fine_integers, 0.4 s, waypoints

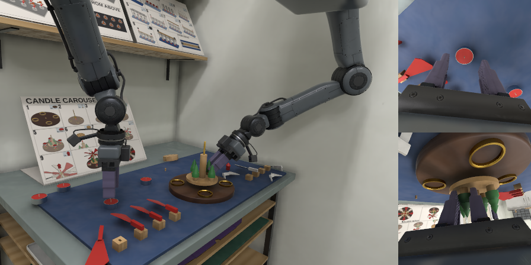R 273 -37 922, 35 62 -70, -87 49 0, 22. L 362 282 914, 0 0 -100, 75 -66 0, 55. Base. Camera -207 644 1203, 61 -77 -19, -77 -63 7
27331,-3732,92170,-12203,20768,5118,2189,36211,28230,91369,28583,12957,-2,5487,0,0,0

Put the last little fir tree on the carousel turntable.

27333,-3738,92144,-12212,20776,5111,3289,36238,28263,91394,28582,12959,0,5487,-3,3,-1
